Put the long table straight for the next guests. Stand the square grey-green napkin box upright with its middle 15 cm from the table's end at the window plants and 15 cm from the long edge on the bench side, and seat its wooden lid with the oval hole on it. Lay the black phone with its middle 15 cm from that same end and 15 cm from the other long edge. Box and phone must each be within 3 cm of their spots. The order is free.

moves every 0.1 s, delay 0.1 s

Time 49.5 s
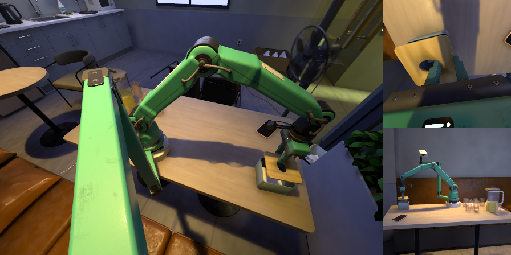C546 R587617320500600500522500597030

R500516500
R501520499500501500500
R501519499
R500516500
R500512500
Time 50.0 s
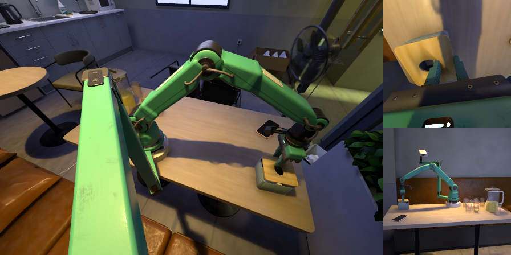C546 R587624320500600500523500597030

R500509500
R500506500
hold
hold
R500502500500500500518
hold
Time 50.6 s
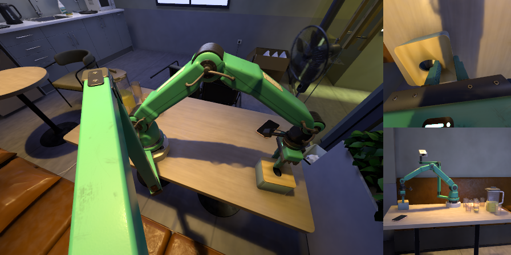C546 R587626320500600500523500597030

hold
hold
R500499500
R500493500
R500484500
R498470501500500498500
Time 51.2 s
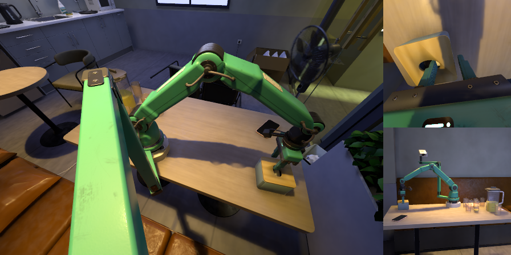C546 R587627320500600500523500597048

R493459502499500495500
R484456504498500489500
R475459505496500483500
R469465506496500479500
R467470507495500478500
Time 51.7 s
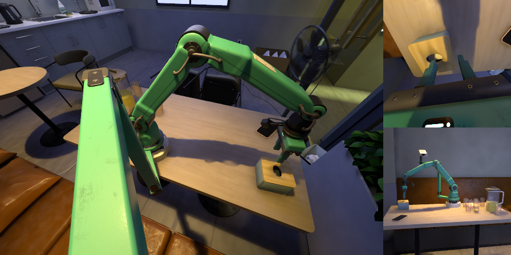C546 R584612321510599498523500597048

R473477506496500482500
R480484505497500487500
R489491503
hold
R498499500
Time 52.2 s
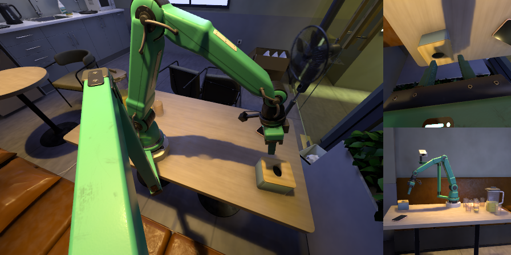C546 R573603323533594493523499597048

hold
hold
hold
hold
hold
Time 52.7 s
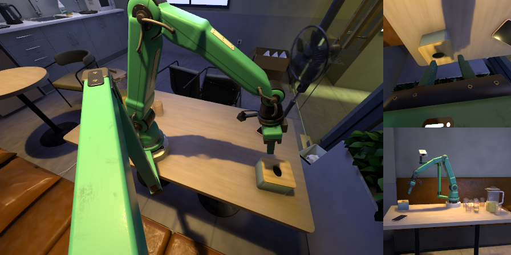C546 R573603323534594493523499597048

hold
hold
hold
hold
hold
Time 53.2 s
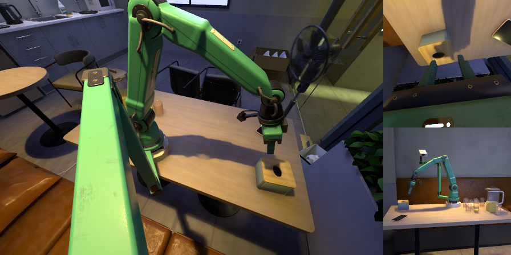C546 R573603323534594493523499597048

done
